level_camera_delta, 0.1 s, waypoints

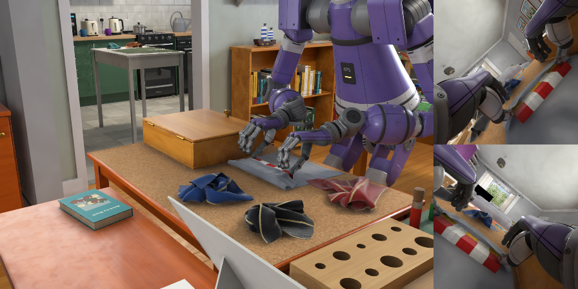R 103 414 1244, -47 82 -32, -63 -57 -52, 21, tips 15 29 125, 21 65 125, 4 65 125, -13 65 121. L 192 414 1114, -47 82 -32, 81 55 22, 21, tips 15 -29 124, 21 -65 125, 4 -65 125, -13 -65 121. Base. Camera 1239, 0 30 95, 100 1 0

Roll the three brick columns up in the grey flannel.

R499498499503499497501t500500499i500500500m500500500r500500500 L498498500503500496499t500500500i500500500m500500499r500501500 B500500500
